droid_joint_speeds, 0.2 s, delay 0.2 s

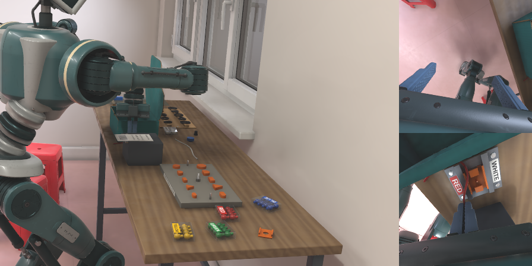R joints 87 16 -99 106 92 -92 39, 339 -40 40, -14 -19 -97, 78 -63 1, 2. L joints 89 83 -74 135 -80 101 -108, 299 312 165, -1 0 -100, 32 -95 -1, 110. Torso joints 266. Base. Camera -837 -1456 584, 70 66 -27, 70 -71 9

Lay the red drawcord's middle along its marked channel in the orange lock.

[0.03, 0.07, -0.11, -0.01, -0.03, 0.03, -0.42, 1.00, 0.00, 0.00, 0.00, 0.00, 0.00, 0.00, 0.00, 0.00, 0.001, 0.000, 0.000, 0.00]
